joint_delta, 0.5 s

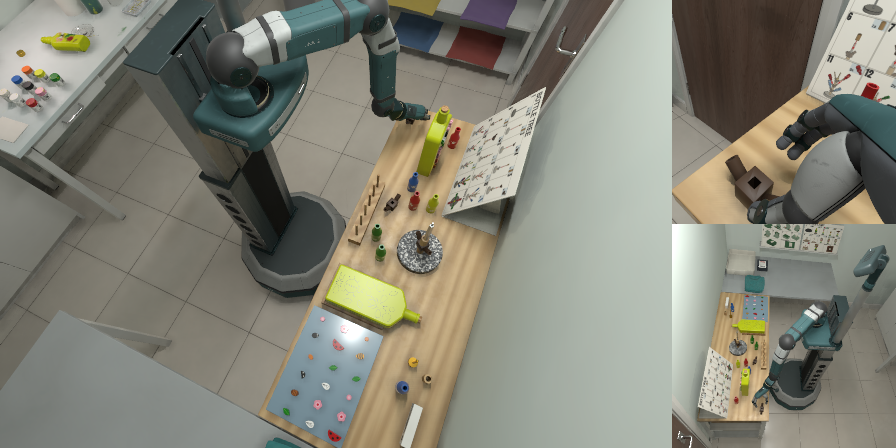R joints -50 85 91 -42 45, 397 458 64, -14 50 -85, 96 27 0, 58, tips 15 10 124, 21 83 125, 4 83 125. Torso joints 858. Base. Camera 569 -488 1163, -21 34 -91, 91 41 -6

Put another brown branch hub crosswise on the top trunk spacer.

R491545441512498500t500499500i500500500m500500500 B500500500
